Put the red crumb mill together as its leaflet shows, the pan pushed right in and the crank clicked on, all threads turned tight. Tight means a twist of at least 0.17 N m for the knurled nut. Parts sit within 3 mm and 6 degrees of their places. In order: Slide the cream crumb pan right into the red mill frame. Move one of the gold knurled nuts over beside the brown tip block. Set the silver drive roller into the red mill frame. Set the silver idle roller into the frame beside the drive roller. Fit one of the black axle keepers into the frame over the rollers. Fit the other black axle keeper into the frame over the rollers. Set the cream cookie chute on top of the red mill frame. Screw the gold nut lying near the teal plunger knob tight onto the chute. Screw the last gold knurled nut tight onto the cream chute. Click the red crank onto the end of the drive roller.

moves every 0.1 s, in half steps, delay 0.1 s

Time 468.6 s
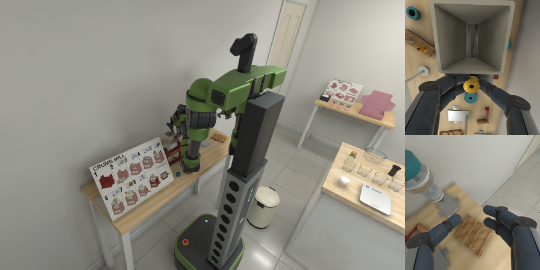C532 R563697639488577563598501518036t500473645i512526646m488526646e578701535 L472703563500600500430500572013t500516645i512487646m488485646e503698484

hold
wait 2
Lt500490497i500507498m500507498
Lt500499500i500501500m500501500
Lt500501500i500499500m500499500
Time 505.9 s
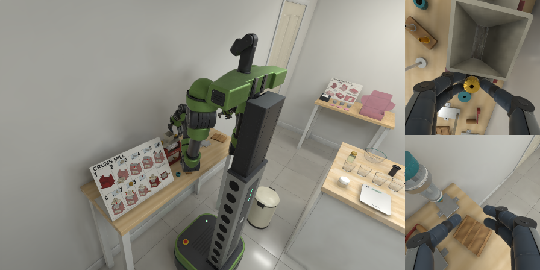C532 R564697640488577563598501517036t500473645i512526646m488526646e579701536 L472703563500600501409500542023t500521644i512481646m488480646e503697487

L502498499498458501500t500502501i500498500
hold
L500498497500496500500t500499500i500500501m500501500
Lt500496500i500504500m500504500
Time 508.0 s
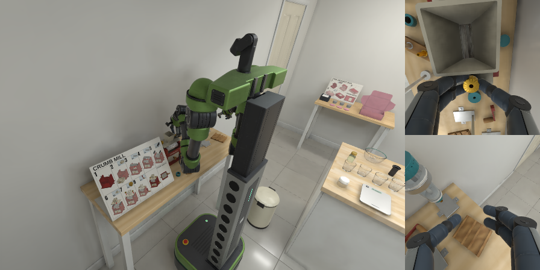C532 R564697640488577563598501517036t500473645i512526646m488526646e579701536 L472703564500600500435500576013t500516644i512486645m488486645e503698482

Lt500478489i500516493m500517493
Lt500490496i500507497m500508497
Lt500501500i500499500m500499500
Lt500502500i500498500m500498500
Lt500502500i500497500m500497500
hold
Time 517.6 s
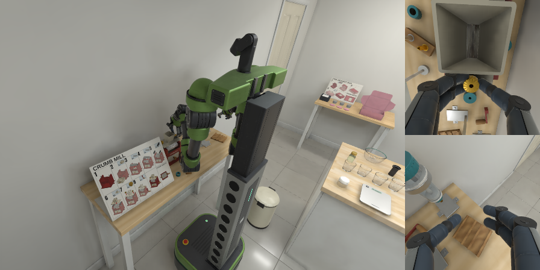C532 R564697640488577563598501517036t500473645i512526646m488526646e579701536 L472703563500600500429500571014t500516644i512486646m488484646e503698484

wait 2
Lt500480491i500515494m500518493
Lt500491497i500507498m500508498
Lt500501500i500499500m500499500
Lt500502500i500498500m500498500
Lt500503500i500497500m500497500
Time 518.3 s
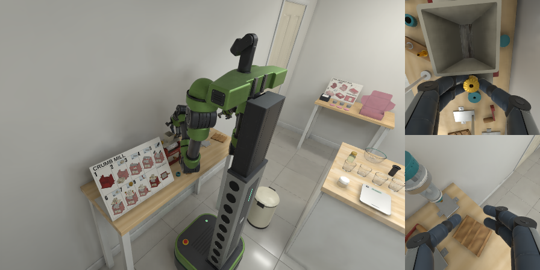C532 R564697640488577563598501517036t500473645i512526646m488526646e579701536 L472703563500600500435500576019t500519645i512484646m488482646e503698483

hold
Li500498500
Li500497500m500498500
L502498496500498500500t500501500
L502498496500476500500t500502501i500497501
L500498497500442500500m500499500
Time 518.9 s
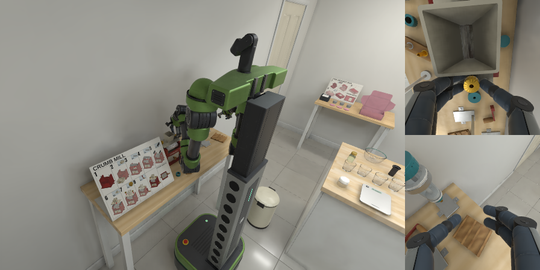C532 R564697640488577563598501517036t500473645i512526646m488526646e579701536 L472703563500600500432500573024t500521645i512480646m488479647e503698483

L500498497500416500500
L502500499500406500500t500501500i500499500
L502498499500426500500
L500498500500458500500
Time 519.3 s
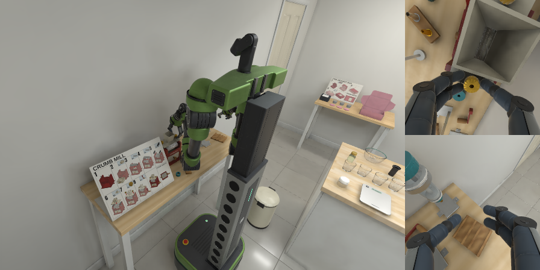C532 R564697640488577563598501517036t500473645i512526646m488526646e579701536 L472703563500600501407500536026t500522645i512479647m488479647e503697487

hold
Lt500499500i500502500m500502500
Lt500495500i500505500m500505500
hold
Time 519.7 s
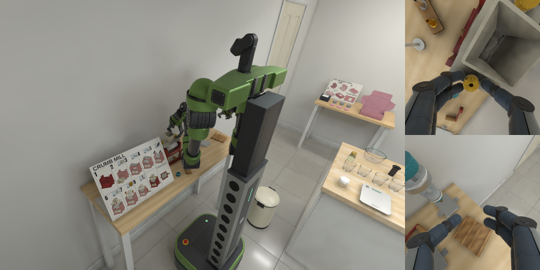C532 R564697640488577563598501517036t500473645i512526646m488526646e579701536 L472703563500600501403500525026t500522645i512479647m488479647e503697489

Lt500495500i500505500m500505500
Lt500498499i500502499m500502499
Lt500488495i500510496m500509496
Lt500479490i500517493m500517493
L502500496500524500500t500476488i500519492m500519492
L502498496500556500500t500476488i500519492m500519492
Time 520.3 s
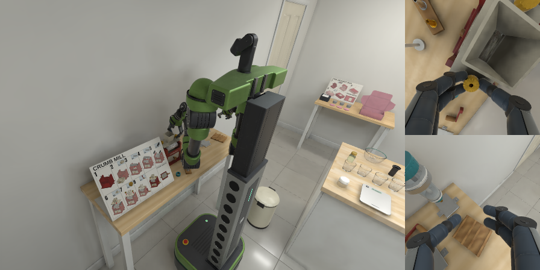C532 R564697640488577563598501517036t500473645i512526646m488526646e579701536 L472703563500600500403500526015t500516644i512484646m488485646e503697489

L502498496501584502500
L501498494501596502500t500477489m500517493
L501496494501576502500t500478489
hold
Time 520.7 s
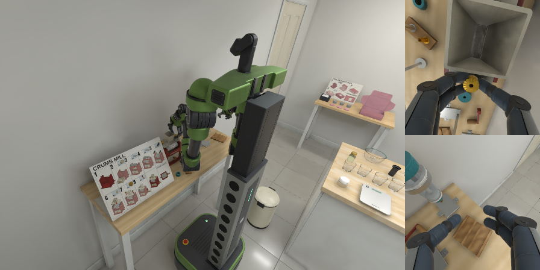C532 R564697640488577563598501517036t500473645i512526646m488526646e579701536 L472703564500600500422500562013t500516644i512485646m488486645e503698485

L501498494501516502500
hold
hold
Lt500480491i500515494m500514494
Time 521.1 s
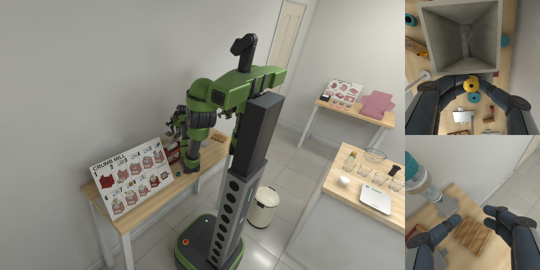C532 R564697640488577563598501517036t500473645i512526646m488526646e579701536 L473703564500600500434500575013t500516644i512485646m488486645e503698483

Lt500491497i500507498m500507498
Lt500501500i500499500m500499500
Lt500502500i500498500m500498500
L499498496t500502500i500497500m500497500
hold
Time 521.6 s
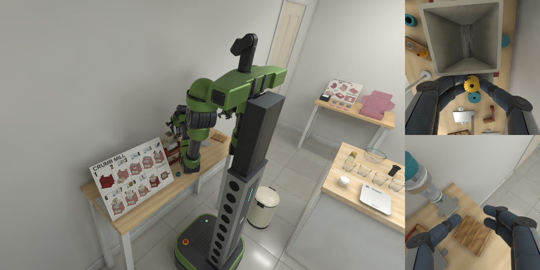C532 R564697640488577563598501518036t500473645i512526646m488526646e579701536 L472703563499600500434499576019t500520645i512483646m488483646e503698483

Li500498500m500498500
Lt500500499
hold
L500498497500476500500
L500498497502444499500
L500498497502416499500
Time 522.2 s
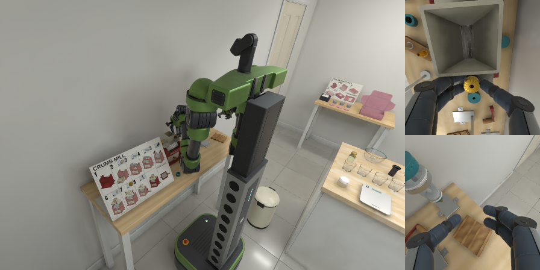C532 R564697640488577563598501518036t500473645i512526646m488526646e579701536 L472703563500600500429500570021t500520644i512482646m488482646e503698484

L502500499500406500500
L502498499500424500500
Lt500499500
Lt500500501i500499500m500499500
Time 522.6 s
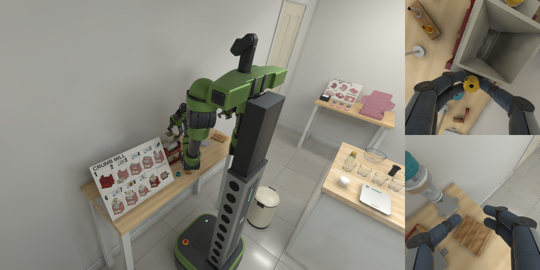C532 R564697640488577563598501517036t500473645i512526646m488526646e579701536 L472703563500600501404500528021t500520644i512482646m488481646e503697489

Lt500502502i500500501m500500501
Lt500499502i500503501m500503501
L500500497500500500500t500497501
Lt500495500i500505500m500505500
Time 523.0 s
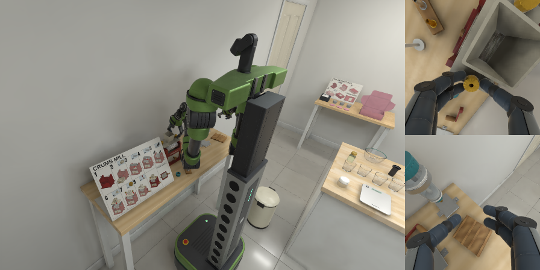C532 R564697640488577563598501517036t500473645i512526646m488526646e579701536 L472703563500600501403500525021t500520646i512482647m488482647e503697489

Lt500496499i500504499m500504499
Lt500490496i500508497m500508497
Lt500486494i500511496m500511496
L500498497500524500500t500488495i500510496
L500498497500558500500t500487495i500511496m500511496
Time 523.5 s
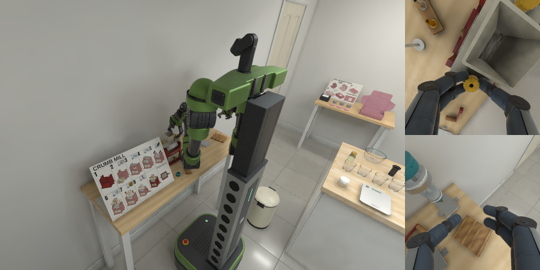C532 R564697640488577563598501517036t500473645i512526646m488526646e579701536 L472703563500600501403500525014t500516645i512485646m488485646e503697489

L500498497500584500500i500511496m500511496
L499498496501594502500t500486495
L499498496501574502500t500486494i500512495
L499496496501542502500
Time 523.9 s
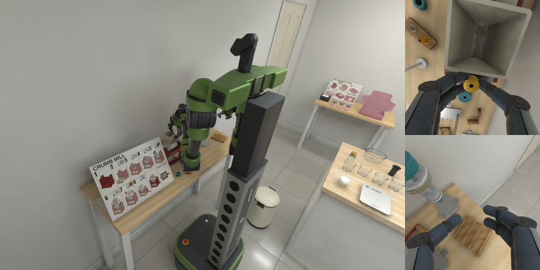C532 R564697640488577563598501517036t500473645i512526646m488526646e579701536 L472703563500600500422500562014t500516645i512486646m488485646e503698485

Li500511496
hold
hold
Lt500488495i500509496m500510496
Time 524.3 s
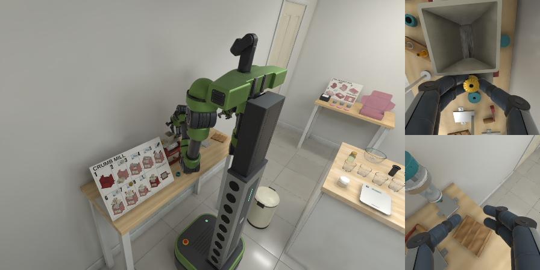C532 R564697640488577563598501517036t500473645i512526646m488526646e579701536 L472703564500600500435500576014t500516645i512486646m488485646e503698483

Lt500495498i500504498m500505498
Lt500501500i500499500m500499500
Lt500502500i500498500m500498500
L499498496t500503500i500497500m500497500
Lt500503500i500496500m500496500
Lt500503500
Lt500501500m500497500
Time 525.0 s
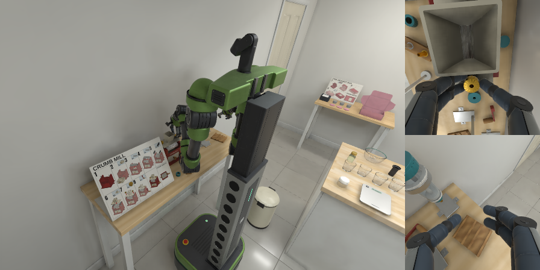C532 R564697640488577563598501518036t500473645i512526646m488526646e579701536 L472703563500600500434500575023t500521645i512481646m488480647e503698483

Lt500501500i500498500
L500498497500476500500i500498500
L502498496500444500500t500501500
L502498499502416499500
L502500499500406500500
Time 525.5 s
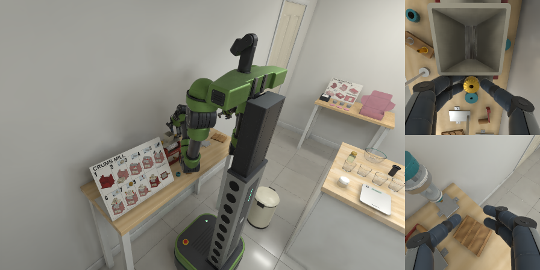C532 R564697640488577563598501517036t500473645i512526646m488526646e579701536 L472703563500600500421500561026t500522645i512479646m488479647e503698485

L502498499500426500500
L502498499500458500500
hold
Lt500499500i500501500m500502500
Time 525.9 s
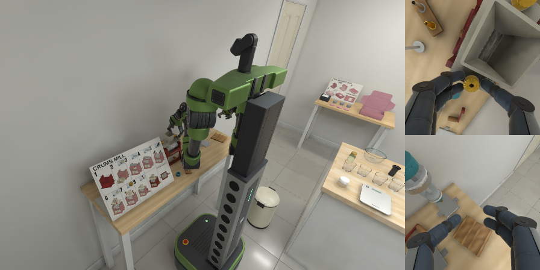C532 R564697640488577563598501517036t500473645i512526646m488526646e579701536 L472703563500600501403500525026t500522645i512479646m488479647e503697489

Lt500496500i500504500m500505500
hold
Lt500496500i500504500m500505500
Lt500496500i500505500m500501500
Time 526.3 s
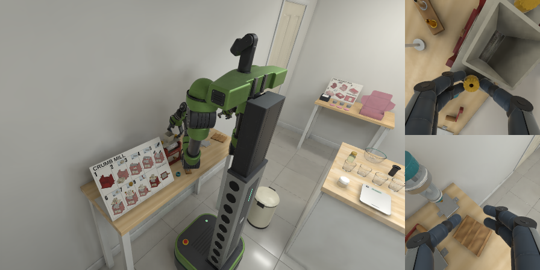C532 R564697640488577563598501517036t500473645i512526646m488526646e579701536 L472703563500600500403500525020t500519645i512482646m488482647e503697489

Lt500494498i500505499m500506498
Lt500487494i500509496m500512495
Lt500486494i500509496m500513495
Lt500486494i500510496m500513495
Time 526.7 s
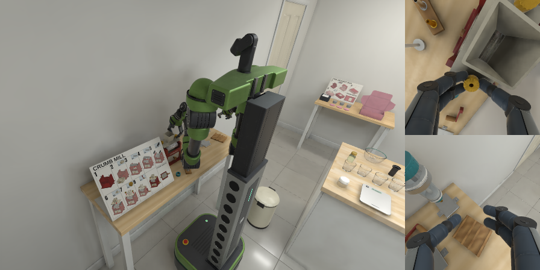C532 R564697640488577563598501517036t500473645i512526646m488526646e579701536 L472703563500600500403500525016t500517645i512485646m488484647e503697489

L500498497500524500500t500485494i500511496m500513495
L502498496500558500500m500513495
L502498496501584502500t500484493i500512495m500515495
L501498494501594502500t500483492i500513495m500515494
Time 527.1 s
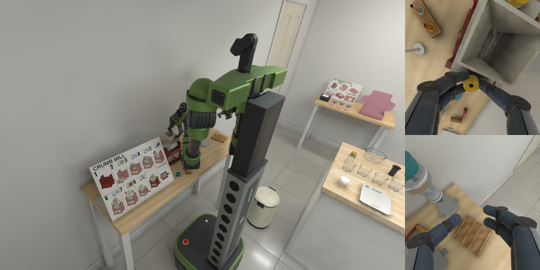C532 R564697640488577563598501517036t500473645i512526646m488526646e579701536 L472703563501600500407501538014t500516644i512485646m488485646e503697488

L499498496501574502500t500480491i500514494m500517493
L499498496501542502500t500478490i500515494m500518493
Lt500479490
Lm500517493
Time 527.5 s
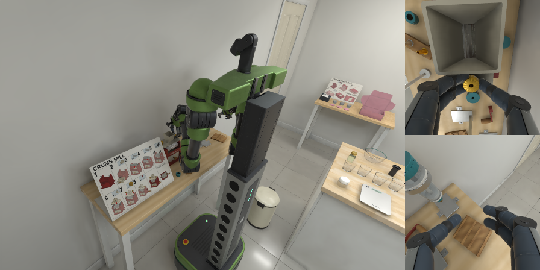C532 R564697640488577563598501517036t500473645i512526646m488526646e579701536 L473703564500600500433500574013t500516644i512486645m488485646e503698483

hold
Lt500482492i500513495m500515494
Lt500491497i500506498m500507498
Lt500501500i500499500m500499500
Lt500502500i500498500m500498500
L499498496t500503500i500497500m500497500
Li500497500
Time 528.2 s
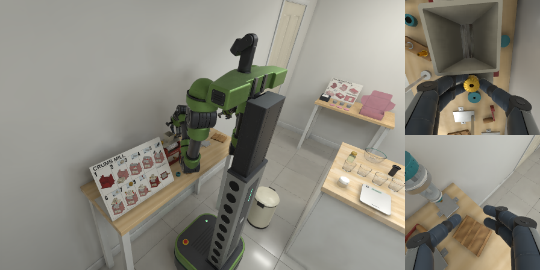C532 R564697640488577563598501517036t500473645i512526646m488526646e579701536 L473703563500600500434500575018t500519645i512484646m488483646e503698483

Lt500502500m500498500
Lt500501500
Lt500499500
L500498497500476500500t500499500
L500500497500444500500t500501500i500498500m500498500
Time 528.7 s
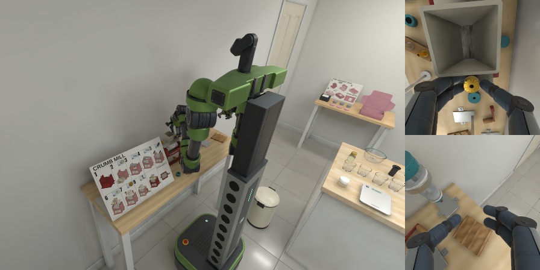C532 R564697640488577563598501518036t500473645i512526646m488526646e579701536 L472703563500600500434500575022t500520645i512482646m488481647e503698483

L502500499502416499500
L502500499500406500500i500498501
L502498499500426500500t500502501i500498501
L502498499500458500500
